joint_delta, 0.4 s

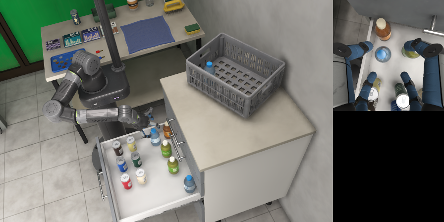R joints 51 101 76 125 89 -60 -75, 338 240 211, -12 48 -87, 81 -45 -36, 85, tips 0 -50 146, 50 0 147, 0 50 147, -50 0 147. Camera 1464 132 1691, -63 12 -77, 30 95 -10

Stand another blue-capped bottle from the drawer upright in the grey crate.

R514494414512459573468501t500500500i500500500m500500500r500500500
